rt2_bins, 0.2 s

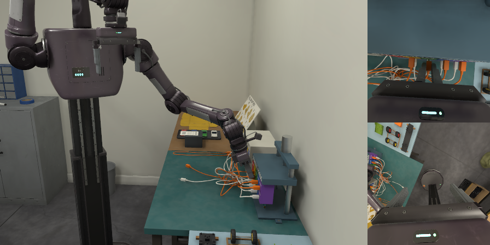R 442 36 592, 0 0 -100, 0 -100 0, 110. L 470 565 127, 21 34 -92, 86 -52 0, 13. Base. Camera 1366 -211 706, -85 44 -29, 45 89 0

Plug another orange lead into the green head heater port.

0 128 127 128 128 128 128 0 131 133 129 128 128 128 255 128 128 128
